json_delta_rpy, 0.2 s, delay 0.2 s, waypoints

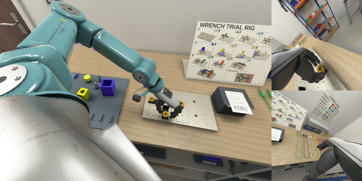R 537 -279 345, 1 1 -100, 100 0 1, 96, tips 15 -12 123, 21 106 124, 4 106 125. L 380 181 50, 2 -4 -100, -50 87 -5, 32, tips 15 -23 124, 23 -71 125, 6 -70 125. Base. Head 50 50. Camera 105 59 518, 42 49 -76, 76 -65 0

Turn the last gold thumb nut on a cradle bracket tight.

{"right": {"position": {"x": -0.6, "y": 0.8, "z": 0.0}, "rotation": {"roll": -0.2, "pitch": 0.1, "yaw": 0.2}, "thumb": {"thumb_x": 0.0, "thumb_y": 0.1, "thumb_z": 0.0}, "middle": {"middle_x": -0.1, "middle_y": 0.0, "middle_z": 0.0}}, "left": {"position": {"x": 0.4, "y": 0.6, "z": 0.5}, "rotation": {"roll": 0.1, "pitch": 0.2, "yaw": 28.8}, "grip": 0.33, "thumb": {"thumb_x": 0.7, "thumb_y": 0.5, "thumb_z": 0.1}, "index": {"index_x": 1.0, "index_y": 0.8, "index_z": 0.0}, "middle": {"middle_x": 0.0, "middle_y": -0.1, "middle_z": 0.0}}, "base": {"forward": 0.0, "left": -0.2, "turn_left": 0.0}, "head": {"pan": -0.1, "tilt": 0.0}}
